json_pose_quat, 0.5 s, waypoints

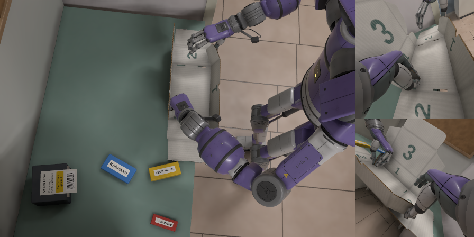R 376 -170 61, 40 17 -90, 83 35 44, 85, tips 15 -4 124, 21 96 125, 4 96 126, -12 96 122. L 429 58 18, -2 -13 -99, -48 87 -10, 0, tips 15 -33 123, 21 -46 124, 4 -47 125, -13 -48 122. Base. Camera 482 586 1354, -3 -35 -94, -100 -8 6
{"right": {"position": [0.376, -0.170, 0.061], "rotation": [0.123, 0.538, 0.813, 0.187], "gripper": 0.085, "thumb": [0.015, -0.004, 0.124], "index": [0.021, 0.096, 0.125], "middle": [0.004, 0.096, 0.126], "ring": [-0.012, 0.096, 0.122]}, "left": {"position": [0.429, 0.058, 0.018], "rotation": [0.025, 0.249, -0.966, 0.059], "gripper": 0.000, "thumb": [0.015, -0.033, 0.123], "index": [0.021, -0.046, 0.124], "middle": [0.004, -0.047, 0.125], "ring": [-0.013, -0.048, 0.122]}, "base": [0.000, 0.000, 0.000]}

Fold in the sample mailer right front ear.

{"right": {"position": [0.405, -0.096, 0.069], "rotation": [0.078, 0.587, 0.799, 0.107], "gripper": 0.083, "thumb": [0.015, -0.001, 0.125], "ring": [-0.012, 0.097, 0.122]}, "left": {"position": [0.424, 0.062, 0.002], "rotation": [0.038, 0.252, -0.965, 0.054], "thumb": [0.015, -0.038, 0.122], "index": [0.020, -0.043, 0.123], "middle": [0.005, -0.044, 0.124], "ring": [-0.012, -0.046, 0.121]}}
